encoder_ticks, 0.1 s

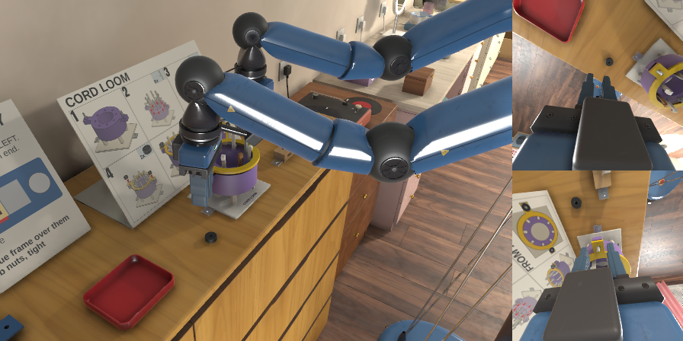R joints -20 57 52 0 -108 129, 678 2 1168, 0 0 -100, -94 33 0, 35. L joints 6 52 63 0 -112 -4, 698 283 1178, 4 0 -100, 5 -100 0, 17. Torso joints 831. Camera 464 869 1676, 18 -80 -58, -97 -23 2
1819,2692,2637,2045,815,3521,35,2119,2638,2766,2049,768,2008,17,831

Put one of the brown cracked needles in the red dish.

1820,2680,2624,2051,842,3528,35,2119,2638,2767,2049,768,2008,17,831
